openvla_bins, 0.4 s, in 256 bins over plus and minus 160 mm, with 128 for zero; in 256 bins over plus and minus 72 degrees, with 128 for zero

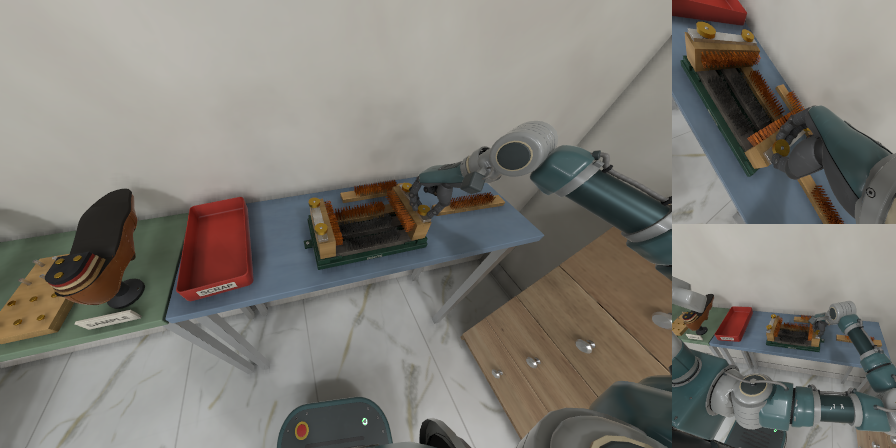R 215 -37 543, 1 67 74, -66 -55 51, 21, tips 16 29 124, 23 64 125, 6 66 125, -9 40 61, -21 40 55. Base. Camera 1299, 0 -67 -75

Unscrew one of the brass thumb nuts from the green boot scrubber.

128 127 129 128 79 74 15 128 130 127 128 126 128 128 127 128 128 128 126 128 129 126 128 128 128
